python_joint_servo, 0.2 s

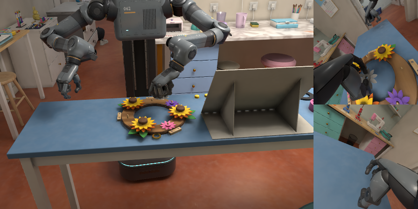R joints -3 65 -17 130 22 -83 79, 488 -354 84, 1 0 -100, 82 -57 1, 26, tips 17 17 107, 27 76 109, 6 43 75, -13 40 67. L joints 52 45 -53 99 79 -59 -17, 586 30 85, 0 0 -100, -31 95 0, 6, tips 16 -30 108, 25 -60 109, 6 -45 64, -14 -43 56. Torso joints 611. Base. Camera 1541 -133 603, -86 13 -49, 16 99 -2
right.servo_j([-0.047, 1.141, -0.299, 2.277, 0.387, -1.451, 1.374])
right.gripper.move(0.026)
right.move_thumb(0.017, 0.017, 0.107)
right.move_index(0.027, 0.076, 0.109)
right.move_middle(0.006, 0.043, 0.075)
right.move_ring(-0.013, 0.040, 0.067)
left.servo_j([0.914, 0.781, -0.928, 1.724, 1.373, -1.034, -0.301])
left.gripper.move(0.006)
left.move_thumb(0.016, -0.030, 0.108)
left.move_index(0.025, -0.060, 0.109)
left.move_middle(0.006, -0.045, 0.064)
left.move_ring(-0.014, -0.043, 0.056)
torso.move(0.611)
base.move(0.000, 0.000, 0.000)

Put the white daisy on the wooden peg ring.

right.servo_j([-0.048, 1.141, -0.298, 2.277, 0.388, -1.450, 1.374])
right.move_index(0.026, 0.076, 0.109)
right.move_ring(-0.013, 0.040, 0.066)
left.servo_j([0.984, 0.653, -0.967, 1.632, 1.315, -1.035, -0.233])
left.gripper.move(0.000)
left.move_thumb(0.018, -0.038, 0.104)
left.move_index(0.024, -0.053, 0.105)
left.move_ring(-0.013, -0.042, 0.057)
